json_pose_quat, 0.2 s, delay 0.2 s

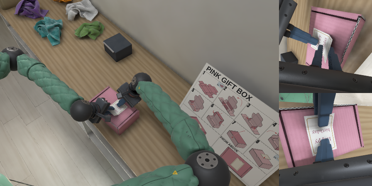R 714 -48 91, -32 41 -85, 8 91 41, 0. L 653 -43 103, 64 -6 -77, -76 7 -64, 15. Base. Camera 310 -502 1037, 45 36 -82, 63 -78 0
{"right": {"position": [0.714, -0.048, 0.091], "rotation": [0.169, -0.004, -0.962, -0.213], "gripper": 0.000}, "left": {"position": [0.653, -0.043, 0.103], "rotation": [0.230, -0.635, 0.693, -0.252], "gripper": 0.015}, "base": [0.000, 0.000, 0.000]}

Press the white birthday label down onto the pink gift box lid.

{"right": {"position": [0.713, -0.048, 0.086], "rotation": [0.171, -0.004, -0.962, -0.212]}, "left": {"position": [0.639, -0.042, 0.103], "rotation": [0.230, -0.636, 0.693, -0.252], "gripper": 0.016}}
